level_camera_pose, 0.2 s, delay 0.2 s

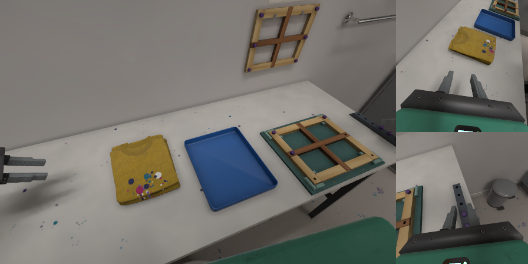R 787 506 542, -17 67 72, 97 0 23, 26. L -435 428 266, 61 68 41, 57 -1 -82, 43. Base. Camera 571, 0 72 69, 100 0 0
R697627386483567572597500523026 L391607316561568541557499418043 B500500500

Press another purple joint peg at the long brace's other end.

R697628386483567572597500523026
